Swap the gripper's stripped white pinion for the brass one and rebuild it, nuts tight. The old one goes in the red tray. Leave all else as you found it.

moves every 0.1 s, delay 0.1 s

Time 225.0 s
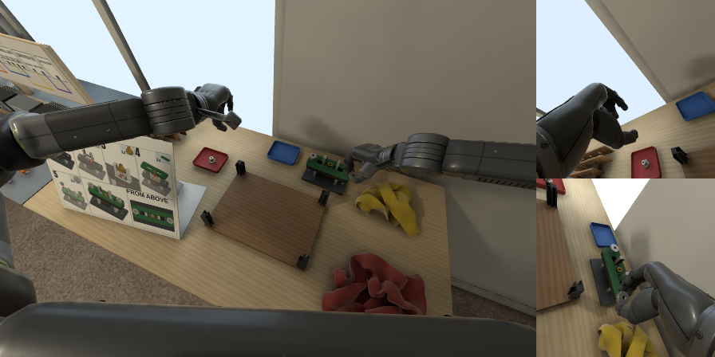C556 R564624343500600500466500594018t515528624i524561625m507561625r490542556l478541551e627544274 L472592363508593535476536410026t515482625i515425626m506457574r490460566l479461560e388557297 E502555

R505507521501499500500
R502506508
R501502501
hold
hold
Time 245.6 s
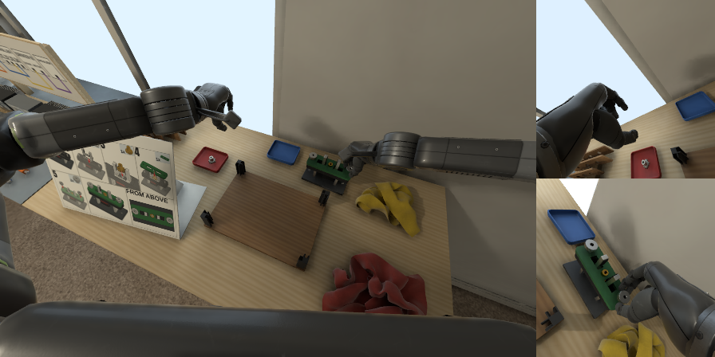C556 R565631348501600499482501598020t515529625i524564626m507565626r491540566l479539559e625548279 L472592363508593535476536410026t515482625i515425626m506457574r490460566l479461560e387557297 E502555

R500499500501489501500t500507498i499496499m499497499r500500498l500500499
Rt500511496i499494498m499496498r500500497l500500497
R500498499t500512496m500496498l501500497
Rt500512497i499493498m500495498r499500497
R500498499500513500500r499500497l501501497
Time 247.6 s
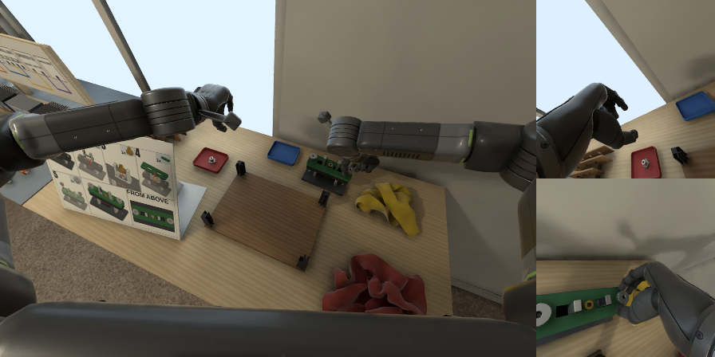C556 R565631348500600500581500559025t514526624i524566626m506567625r490541558l478540553e611556295 L472592363508593535476536410026t515482625i515425626m506457574r490460566l479461560e388557297 E502555

R500499499500444501500i500502500m500499500r500500502l500500502e534486466
R500499499500444501500t501500500m501500500r500498503l500499504
R501498499501446501500t501506500i499494500m500496500r500499508l501499506
R501499499501449501500e518487475
R500499499501461501500m500495500
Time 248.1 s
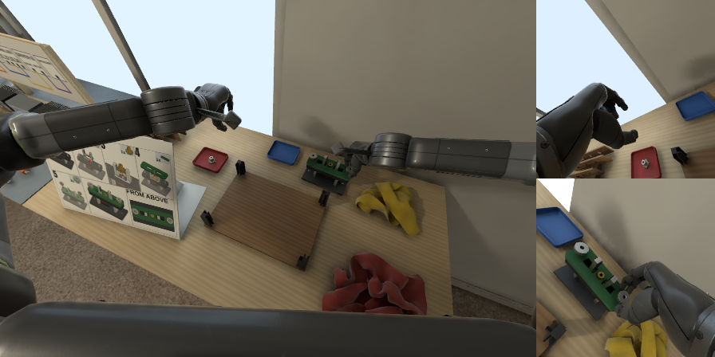C556 R565630348501600499498501600022t515528624i524565626m506565625r490540564l479539558e624550279 L472592363508593535476536410026t515482625i515425626m506457574r490460566l479461560e387557297 E502555

R499499499500496501500t500501500i500497499m500499500l500500501e503506495
R499499499500533500500t500506498i500496498m500498499r500500499e494520508
R500499499500553500500t500510497i499495498m500496498r500500497l500500498
R500498500501557500500t501511496i499494498m500493497e476513531
R500498500501557500500r500500497l501500497
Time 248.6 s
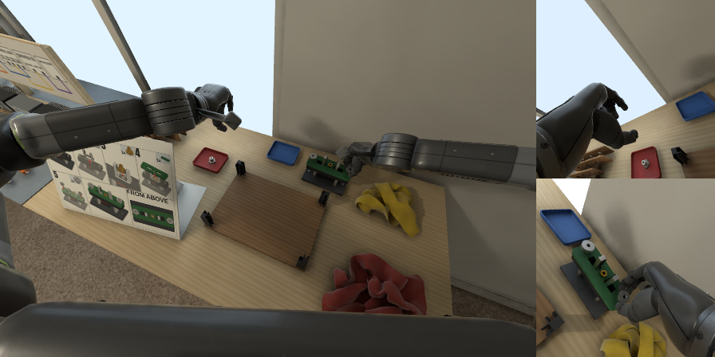C556 R565631348500600499524501597018t515531624i524563625m506565626r490540564l479539558e620555285 L472593363508593535476536410026t515482625i515425626m506457574r490460566l479461560e388557297 E502555

R500498500501556499500t501510497r500500497l501501497e465511536
R500498499500556499500r500500497e463508534
R500498499500556499500t501507498i499496499m499496498l500500499e462508531
R500498499500555499500t500502500i500499500m500499500r500500501l500499501
R500498498500546499500t500499500i500501500m500501500r500500502
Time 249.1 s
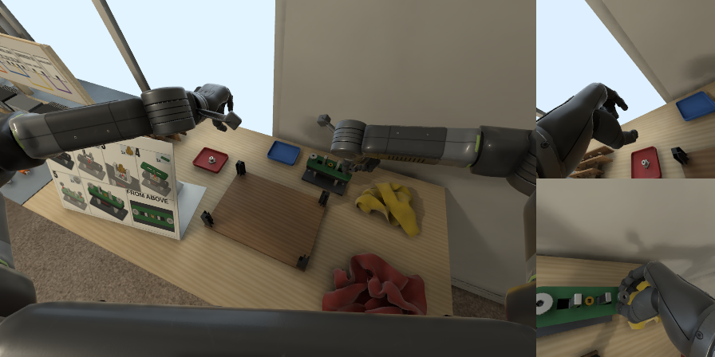C556 R565631348500600500594500534018t515530624i524562625m506564625r490540561l479540555e603561300 L472592363508593535476536410026t515482625i515425626m506457574r490460566l479461560e388557296 E502555

R500498498500508500500t500499500i500502500m500502500e496499503
R500498499500469500500t500498500i500502500m500502500l500500501
R501498498500448500500
R501499498500444500500i500501500e533486475
R501500499500444500500
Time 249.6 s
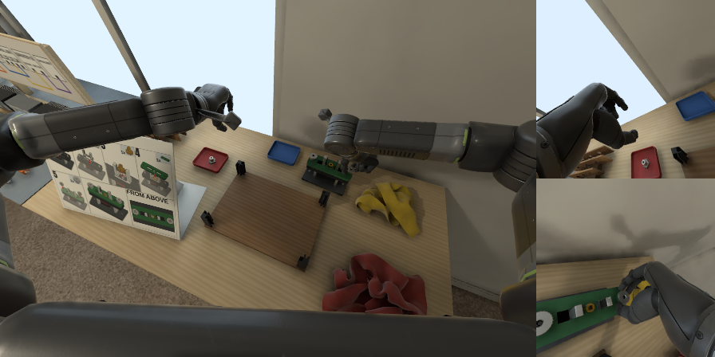C556 R565630348500600500585500552023t515528624i524565626m507567626r490540563l479539557e610557295 L473592362508593535476536410026t515482625i515425626m506457574r490460566l479461560e388557296 E502555

R500499500500443500500
R500499499500444500500i500502500r500500501l500500501e533487465
R500498499500444501500t500503500i499496500m500496500r500500503l500500503
R500498498500447501500t500500501i499495500m500494500
R501498499501450501500t500499500i500494500e513482481
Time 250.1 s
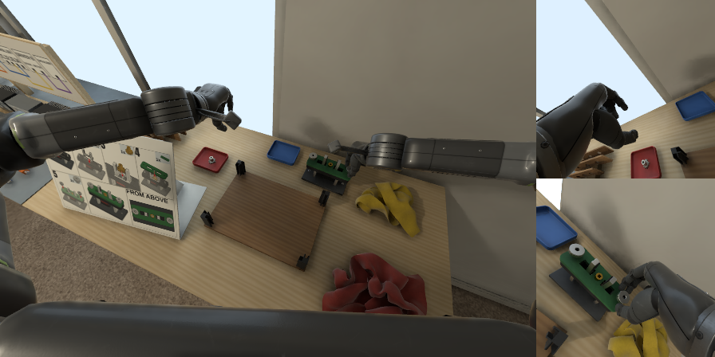C556 R565630348501600499505501600022t515529624i524565626m507566626r490540565l478539559e624551280 L472592363508593535476536410026t515482625i515425626m506457574r490460566l479461560e388557297 E502555

R500498499501466501500t500502500i500498499m500498499
R500498499501485501500t501507498i499497498m499497498r500500499l501500499
Rt501512497i499495498m499496497r500500497l501500497
hold
Ri499493498m500495498r500500497l501500497
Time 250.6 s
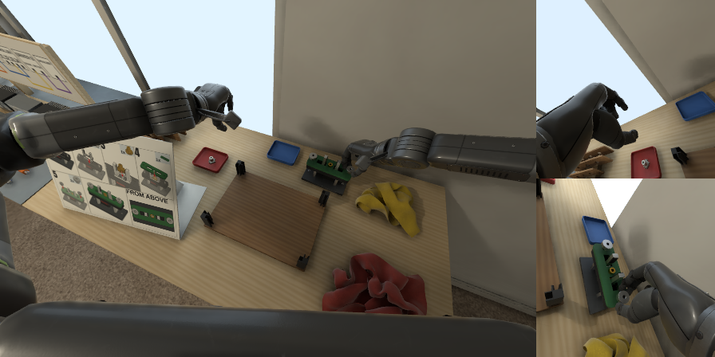C556 R565631348500600500466500594019t515530624i524563625m506564625r490540564l479539558e625547277 L472592363508593535476536410026t515482625i515425626m506457574r490460566l479461560e388557297 E502555

R499499499500508500500r500500497l501500497
R499499499500528500500e497518504
R500498499500546500500t500506499i499496499m500496499r500500497l500500498
R500498500500555500500t501508498i499496499r500500497l500500498
R500499500501557499500i499495499m500494498e474511534
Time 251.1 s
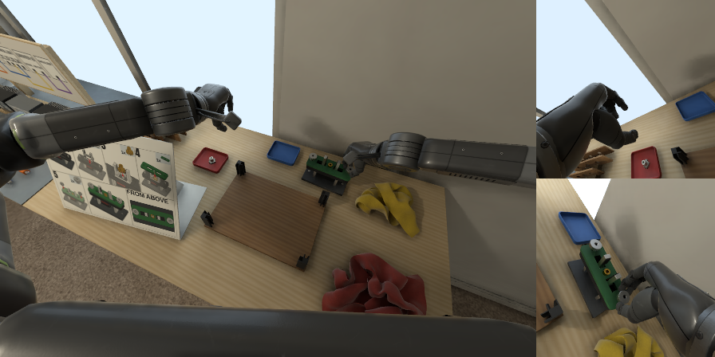C556 R565631348499600499508501600019t515530624i524563625m506564625r491540560l479539554e622554282 L472593363508593535476536410026t515482625i515425626m506457574r490460566l479461560e387557297 E502555

R500499500501557499500t501510497i499494498r499501498l500501498
R500498499500557499500e465509536
R500498499499556500500e463508533
R500498499500555499500t501506499i499497500m500497499
R500498499500556499500t500501500i500499500m500499500e465513524
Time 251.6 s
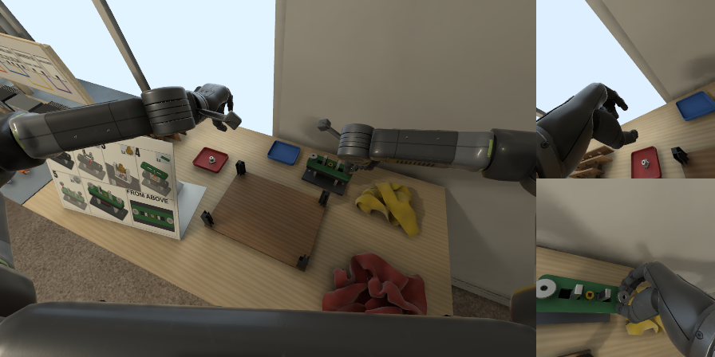C556 R565631348499600500588501548018t514530624i524562625m506564625r490541557l479540552e606559298 L472593363508593535476536410026t515482625i515425626m506457574r490460566l479461560e388557296 E502555

R500499498500540499500t500499500i500501500m500501500r501499500l500499501
R500499498500500500500t500498500i500502500m500501500
R500499498500463500500t500498500i500502500m500502500
R501498498500446500500t500498500i500502500e530485480
R501499499500443500500m500502500
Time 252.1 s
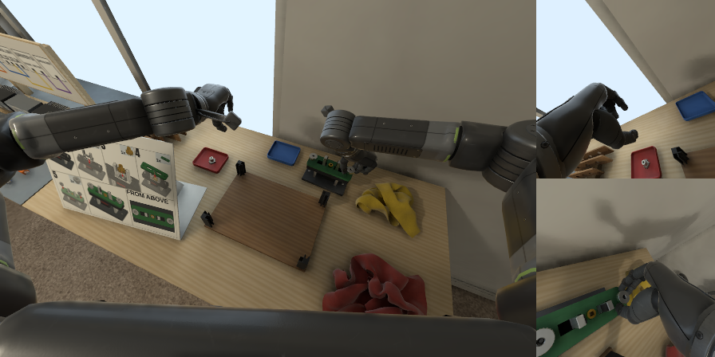C556 R565631348500600500592500538023t514527624i524565626m507566626r491540558l478539553e607559297 L473592362508593535476536410026t515482625i515425626m506457574r490460566l479461560e388557296 E502555

R500499499500444500500e535484470
R500499499500444500500r499500501
R500499499500444500500t501500500i500501500r499500503l501500502
R501499499500444501500t501505500i500495500m500494500r499501508l500500507e527489466
R500498499500445501500e520484473
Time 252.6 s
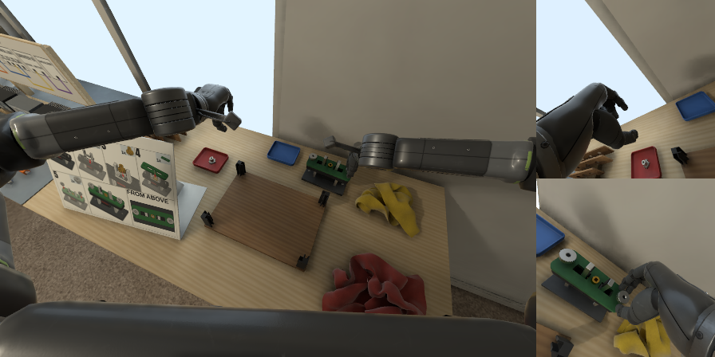C556 R565631348501600499520501598025t514527624i524566625m507567626r490539559l479539554e622553282 L472593363508593535476536410026t515482625i515425626m506457574r490460566l479461560e388557297 E502555

R500498499501458501500i500494500m500497500e510479486
R500499499501493501500t500501500i499498500m500497499
R500499499500528501500t500505499i499497499m500496498l501500499e493506510
R499499499500548500500t500510497i499495498m499494497r500500497l501500497
R500499500501555500500t500508498e476510531
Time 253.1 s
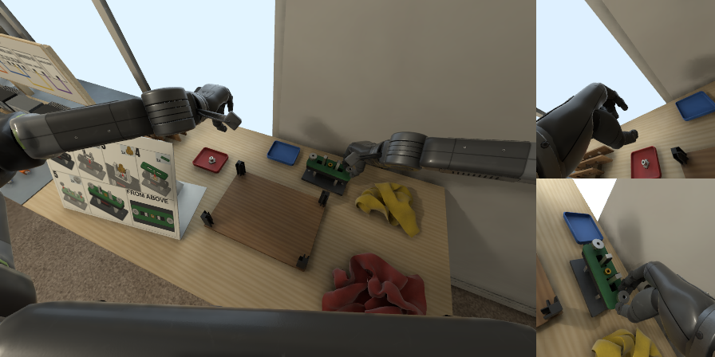C556 R565631348500600499501501600019t515530624i524563626m507565626r490541566l479539559e622551282 L472593363508593535476536410026t515482625i515425626m506457574r490460566l479461560e388557297 E502555

R500499500501556500500t501508497r500500497
R500498499500557500500t501509497m500493497r500500497l501501497
R500498499500557499500t501511497e465511533
R500498499500557499500t501508498m500495498
R500498499500556499500t500503499i500498499m500498499r500500501l500499501
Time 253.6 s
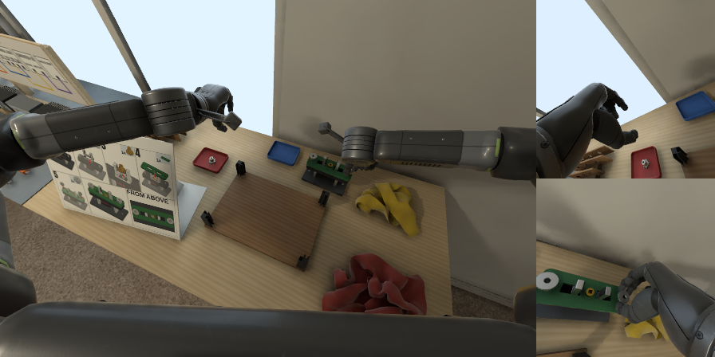C556 R565631348500600500584500555018t515530624i524562625m506564625r490540561l479540555e606556298 L472593363508593535476536410026t515482625i515425626m506457574r490460566l479461560e388557296 E502555

R500498499500551500500t500499500i500501500m500501500r500500502e470514519
R500498499500516500500t500499500m500501500
R500498499500476500500t500498500i500502500m500502500l500500501
R501499498500450500500t500497500i500502500m500502500e528485482
R501499498500444499500
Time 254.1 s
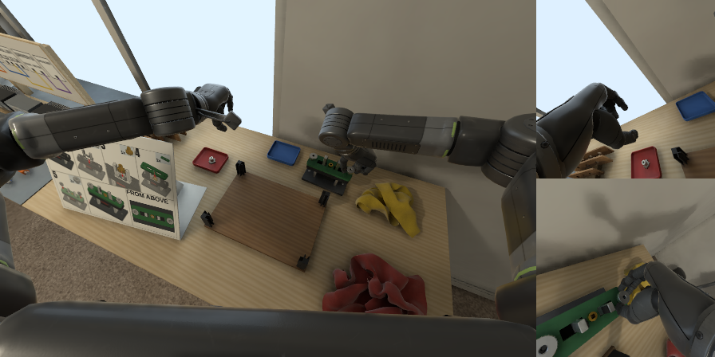C556 R565631348500600500595500531022t515528624i525564625m506566626r490540562l479539556e605557299 L473592362508593535476536410026t515482625i515425626m506457574r490460566l479461560e388557296 E502555

R501499499500443500500t500499500
R500499499500444500500t500501500i500501500e536487467
R500499499500444500500t500501500i500502500r500500501l500500501
R500499499500443500500i499497500m500497500r500500504l500500503e529487466
R500499499500446501500t500504501i499494500m500494500r500500503
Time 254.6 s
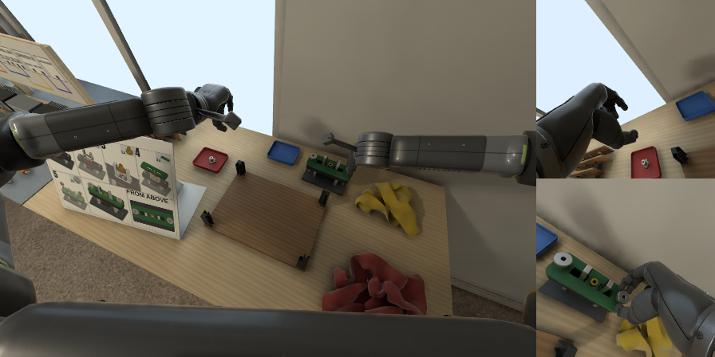C556 R565631348501600499528501596025t515527624i525566626m506568626r490540563l478539557e621551284 L472592363508593535476536410026t515482625i515425626m506457574r490460566l479461560e388557297 E502555

R500498499500448501500
R500498499501463501500t500504500i500499499e508487488
R500498499501481501500t500502499i499497499
Rt500506498i499495499m500496498r500500499l501500499
Rt500511497i499493499m500494497r500500497l501500497
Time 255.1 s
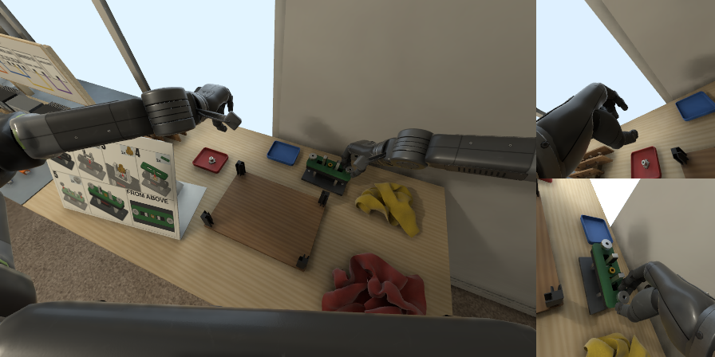C556 R565631348501600500466501594020t516529625i524563625m506564626r490540566l478539559e625546278 L472593363508593535476536410026t515482625i515425626m506457574r490460566l479461560e387557297 E502555

Rt500512497i499493498m500493497
R500499499500505500500r500500497
R500499498500523500500r500500497l501500497e500518500
R500499499500541500500
R500499499501552500500r500500497
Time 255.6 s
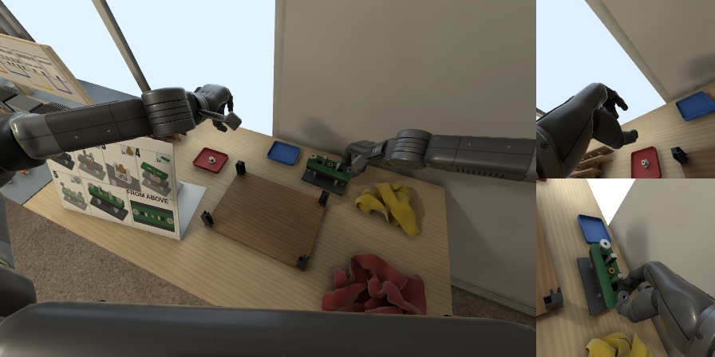C556 R565631348500600499485501599018t515530624i524562626m506564626r490540561l479539555e624552279 L472593363508593535476536410026t515482625i515425626m506457574r490460566l479461560e388557297 E502555

R500498499501556499500r500501497l500500498e477511531
R500498499501557499500
R500499499500556499500e466510536
R500499499500555500500r500501498l500501499e463507534
R500498499500556500500t500508498i499496499m500495498
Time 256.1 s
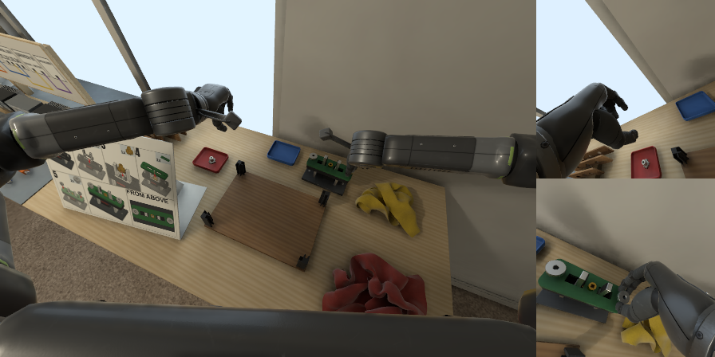C556 R565631348500600500573500568018t515530624i524562625m506564626r490541558l479539553e610557295 L473592363508593535476536410026t515482625i515425626m506457574r490460566l479461560e388557296 E502555

R500498499500556499500t500503499i500499499m500498499r500500499l501500500
R500499498499549499500t500499500i500501500m500501500r500499501l500499501e470513519
R500498498499512499500t500499500i500501500m500501500
R500498498500472500500t500498500i500502500m500502500r500500501
R501498498500449500500t500497500i500502500m500502500e530485481
